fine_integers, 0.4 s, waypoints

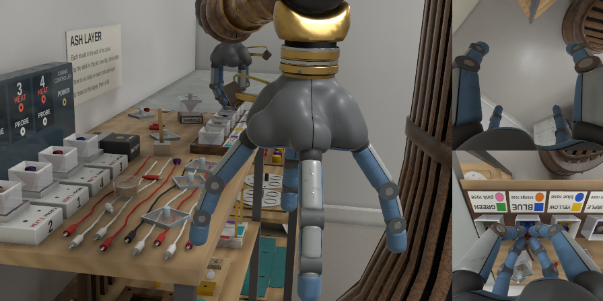R 429 -456 80, 0 0 -100, 80 60 0, 15, tips 0 -17 178, 17 0 178, 0 18 178, -17 0 178. L 335 653 140, 0 0 -100, 0 -100 0, 195, tips 0 110 179, 110 0 179, 0 -110 179, -110 0 179. Camera 408 1224 399, 2 -96 -27, -100 -2 3
42924,-45594,7989,14060,28053,33,1531,0,-1724,17823,1696,4,17807,-8,1766,17801,-1706,-33,17823,33453,65283,14001,-31399,2,18,19540,0,10971,17885,10980,1,17880,-1,-10982,17880,-10984,1,17878

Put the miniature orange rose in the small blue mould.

42699,-45627,5989,14131,28080,-18,143,0,-1431,17626,1396,4,17707,-8,1466,17701,-1306,-33,17623,33549,65289,13949,-31414,17,31,19540,0,10970,17885,10980,1,17880,-1,-10982,17880,-10984,1,17878
